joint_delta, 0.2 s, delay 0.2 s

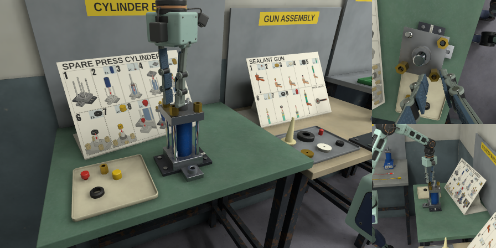R joints -32 28 -4 95 3 56 -88, 479 246 216, 0 1 -100, -91 -42 0, 25. Torso joints 387. Base. Camera -9 458 400, 80 -40 -44, -45 -89 -1

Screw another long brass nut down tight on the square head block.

R529508538510478480355500 B500500500
